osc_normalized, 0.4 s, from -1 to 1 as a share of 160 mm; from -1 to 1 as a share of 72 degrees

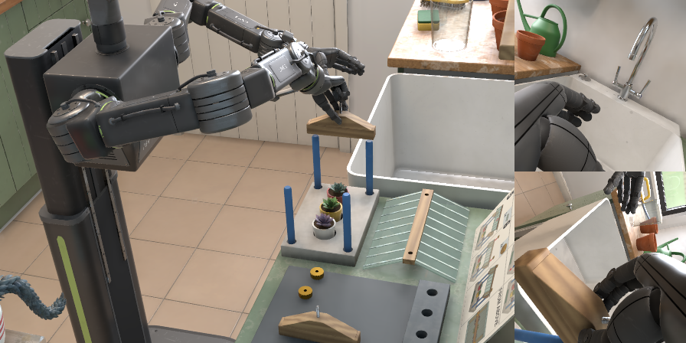R 486 156 226, 49 -3 -87, 3 100 -1, 21, tips 12 22 105, 20 56 105, 5 56 105, -9 36 47, -18 35 43. L 447 396 206, 70 -58 -43, -68 -73 -12, 81, tips 13 10 103, 18 -89 104, 3 -90 105, -11 -90 102, -24 -88 86. Base. Camera 820 -1308 1043, -29 79 -53, 95 29 -8

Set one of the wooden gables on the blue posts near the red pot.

[0.003, -0.007, -0.062, 0.000, 0.001, 0.003, 0.84, 0.000, 0.000, 0.000, 0.000, 0.000, 0.000, 0.000, 0.000, 0.000, 0.000, 0.000, 0.000, 0.000, 0.000, 0.000, 0.000, 0.000, 0.000, 0.000, 0.000, 0.000, -1.00, 0.000, 0.000, 0.000, 0.000, 0.000, 0.000, 0.000, 0.000, 0.000, 0.000, 0.000, 0.000, 0.000, 0.000, 0.000, 0.000, 0.000, 0.000]
